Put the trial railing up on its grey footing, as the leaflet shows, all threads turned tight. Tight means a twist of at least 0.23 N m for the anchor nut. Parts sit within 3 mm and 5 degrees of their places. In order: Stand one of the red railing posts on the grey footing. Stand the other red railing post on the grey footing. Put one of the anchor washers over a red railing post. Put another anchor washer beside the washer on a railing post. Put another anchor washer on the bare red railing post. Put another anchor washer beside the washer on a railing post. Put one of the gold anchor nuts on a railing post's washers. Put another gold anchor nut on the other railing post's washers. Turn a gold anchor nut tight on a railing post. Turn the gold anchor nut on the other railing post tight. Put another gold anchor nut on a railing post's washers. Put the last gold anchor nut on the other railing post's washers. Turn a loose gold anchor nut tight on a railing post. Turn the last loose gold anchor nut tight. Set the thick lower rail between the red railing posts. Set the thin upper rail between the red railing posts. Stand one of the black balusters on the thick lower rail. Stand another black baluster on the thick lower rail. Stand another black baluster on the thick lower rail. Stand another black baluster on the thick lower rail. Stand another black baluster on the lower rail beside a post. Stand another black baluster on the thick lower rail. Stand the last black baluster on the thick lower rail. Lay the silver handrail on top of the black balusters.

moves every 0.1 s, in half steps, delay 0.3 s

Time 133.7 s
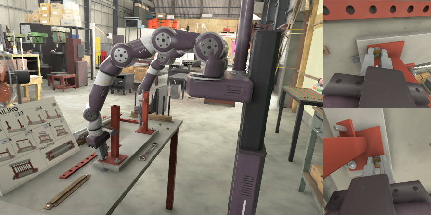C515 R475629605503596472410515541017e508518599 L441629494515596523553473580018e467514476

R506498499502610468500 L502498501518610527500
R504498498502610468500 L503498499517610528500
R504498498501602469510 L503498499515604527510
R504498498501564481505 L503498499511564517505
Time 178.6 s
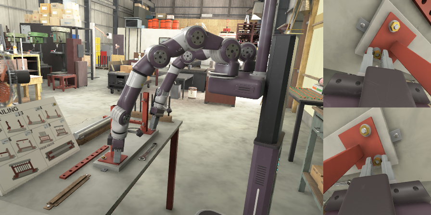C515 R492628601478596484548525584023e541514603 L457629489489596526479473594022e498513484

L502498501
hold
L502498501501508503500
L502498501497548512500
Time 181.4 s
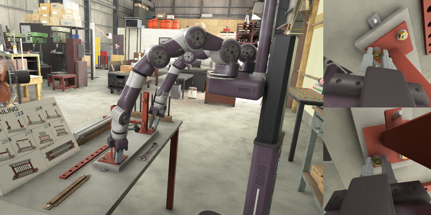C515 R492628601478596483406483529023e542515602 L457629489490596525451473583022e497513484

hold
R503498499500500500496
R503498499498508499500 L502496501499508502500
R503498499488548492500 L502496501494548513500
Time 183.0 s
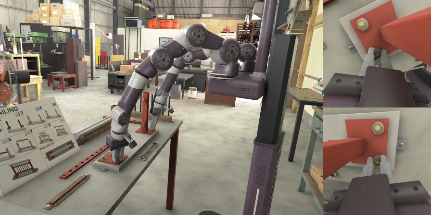C515 R492628601477596484511519598018e541514602 L457629489489596526578492562017e501516485

hold
hold
hold
hold
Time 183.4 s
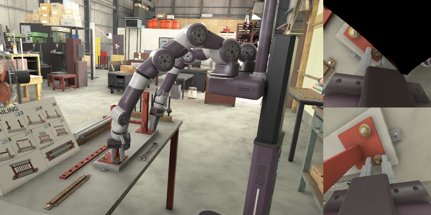C515 R492629601478596484548525584023e541514602 L457629489489596526596504527027e502517485

hold
hold
R504498501512452508500 L503496502504452486500
R504498501521404516500 L503496502511404473500
R503498499524390518500 L502498501513390470500
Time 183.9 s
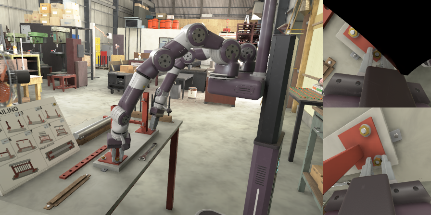C515 R492628601478596484548525584023e541514602 L457629489489596526596504528022e502517485

R502498501525390519500 L501498498512390472500
R502496501527390521500 L503498499510390471500
R504498501527390518500 L502496501511390469500
R504498501527390518500 L502496501513390470500
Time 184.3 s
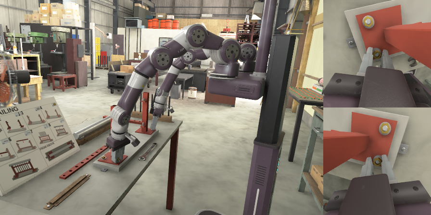C515 R492629601478596483481513597023e541515603 L457629489489596526556484581022e500516484

R504498501525390519500 L503498502512390472500
R503498499525390519500 L503498499512390472500
R503498499525398517492 L503498499511398473492
R502498501515436510500 L503496499507436483500
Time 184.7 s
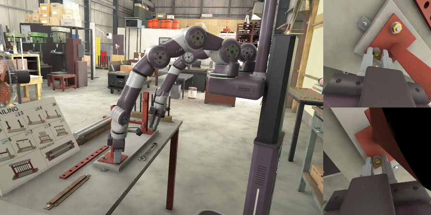C515 R492628601478596484413488548023e542516602 L457629489490596526470472591022e498514484

L502496501
R502498501501498503500
R502498501497508501496 L502496501501508503500
R502498501488548492500 L502496501496548514500
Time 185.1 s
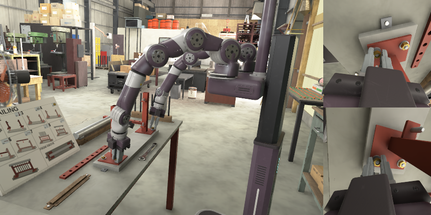C515 R492629601479596484403477489018e544517602 L457629489490596525420477556018e496513483

R503498499478590486500 L502496501491590525500
R503498499475608483500 L502496501487608530500
R504498501475610481500 L502496501489610531500
R504498501475612481500 L502498501489612531500
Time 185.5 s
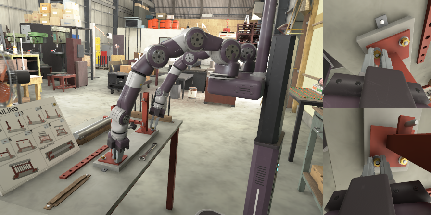C515 R492629601478596483403481515017e544517602 L457629489490596526440473575018e497513483

R504498501473610482500 L503498499487610530500
R504498501473610482500 L503498499487610530500
R504500501473610479500e498500499 L503498499487610530500e503506502
R503500499472612481500 L503498499489612531500
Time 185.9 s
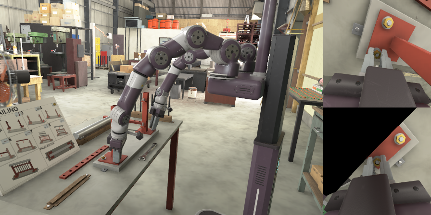C515 R492628601478596484448502585017e542515602 L457629489489596526523477594018e499515484

R503498499475604483510 L503498499488602528510
R503498499485562490505 L503498499493562517505
R503498499
R503498499498502499500 L503498502499502502500
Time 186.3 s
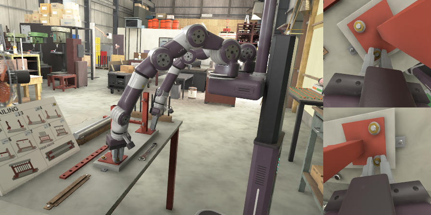C515 R492629601478596484531523592018e541515602 L457629489490596526590498544017e501516484

R503498499502492501500 L503498502498492499500
R504498501511452509500 L503496502504452486500
R503498502521410516500 L503496499509408475500
R502496501524392518500 L501498498512392472500
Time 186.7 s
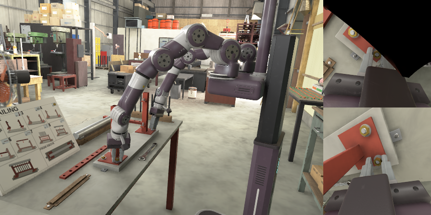C515 R492629601478596484547525585023e541515602 L457629489489596526596503528022e502517485

R503498499527390518500 L502498501512390472500
R503498499527388518500 L503496502513388470500
R504498501525388519500 L502496501513388470500
R503498502525390519500 L503498499510390471500
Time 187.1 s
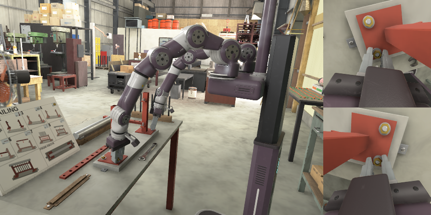C515 R492629601478596483481512597023e542515602 L457629489489596526556485581022e500515484

R502498501525392519500 L504498501510392471500
R503498499525390519500 L502496501512390472500
R503498499525396517492 L502498501513396473492
R503496499515436510500 L503498499508436484500
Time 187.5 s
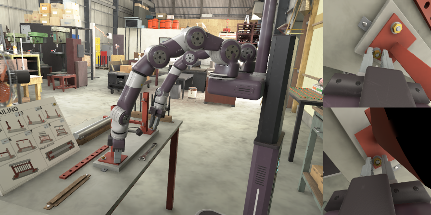C515 R492629601478596484413488548023e544517602 L457629489490596525471473592022e497514484

L503498499502480494500
hold
R503498502499500502496
hold
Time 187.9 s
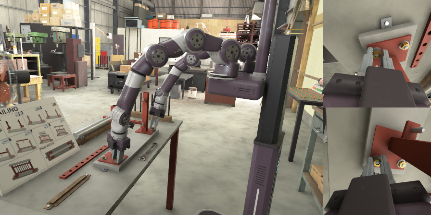C515 R492629601479596483403477488018e546518601 L457629489489596526421476556022e496513483

R503498502500508500500 L502496501499508504500
R503498502490548493500 L502496501496548514500
R502498501478590486500 L502496501491590525500
R503498502475610481500 L502498501489608531500
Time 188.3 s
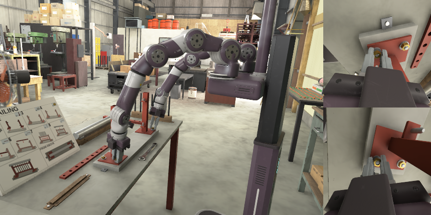C515 R492629601478596483403476489017e546518602 L457629489490596526421477557018e496513483

R504498501475612481500 L502498501489610531500
R504498501473610482500 L503498499487610530500
R504498501473610482500 L503498499487610530500
R504498501475608481500 L503498499487610530500
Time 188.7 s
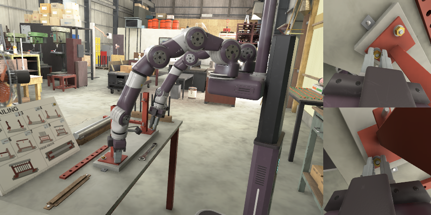C515 R492629601478596484418490556017e545517602 L457629489489596526479472594018e497514484

R504498501473610479500 L503498499487612530500
R503498499472612481500 L503498499487612530500
R503498499475604483510 L503498499488602528510
R503498499485564490505 L503498499492564519505
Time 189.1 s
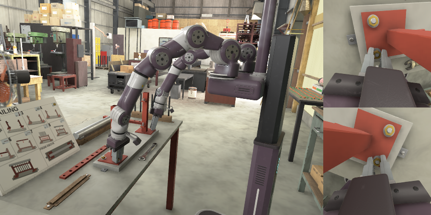C515 R492629601478596484488513598017e543516602 L457629489490596526563486577017e500515484

R503498499495522497500
hold
R503498499501490503500 L503496502501492498500
R503498499509450508500 L503496502506452487500
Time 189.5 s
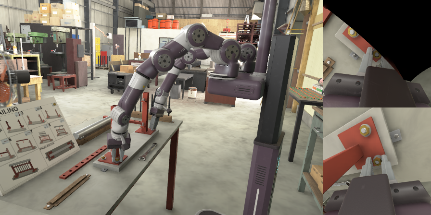C515 R492629601478596484548525584023e542515602 L457629489489596525596503527022e502517485

R502498501521410516500 L502498501511410476500
R503498502525392519500 L503498499512392472500
R502496501527390518500 L503496499511388469500
R504498501527388518500 L503498502511388469500
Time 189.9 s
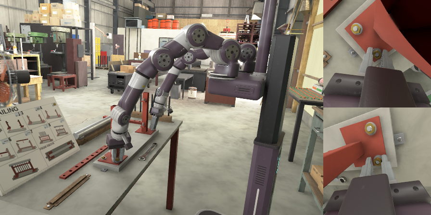C515 R492629601478596483533523591023e542516602 L457629489489596526591499542022e502516485

R503498499525390519500 L502498501512390472500
R503498499525390519500 L503496499512388472500
R503498499527388518500 L504498501513388470500
R504498501527390518500 L502498501513392470500
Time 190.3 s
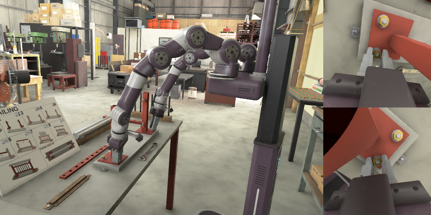C515 R492629601478596484441501581023e544517602 L457629489490596525515476596022e499515484

R503498502524398518492 L502496501511398473492
R502498501514438512500 L502496501506438484500
R503498499505480503500 L502498501503480495500
hold
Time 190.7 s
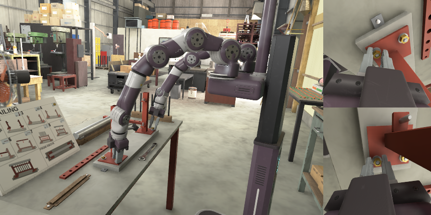C515 R492629601478596484403479507021e546519601 L457629489490596526433474570022e497514483

hold
R503498499499500502496
hold
hold
